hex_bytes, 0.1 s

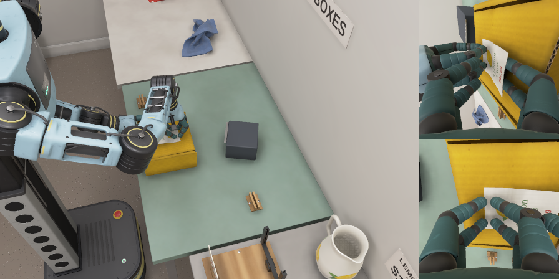R -121 1006 857, 10 99 3, -97 10 -23, 4, tips 19 -11 131, 19 9 131, -19 10 131, -19 -10 131. L -194 990 840, 84 50 21, -48 87 -11, 30, tips 19 26 131, 19 -20 130, -19 -20 131, -19 26 131. Base. Camera 1107, 0 78 63, 100 0 0

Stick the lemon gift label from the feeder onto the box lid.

800800800800800800E42800800800800800800800800800800800800800800800800800800C048007CF7FC8008008008008008008007C4802800800800
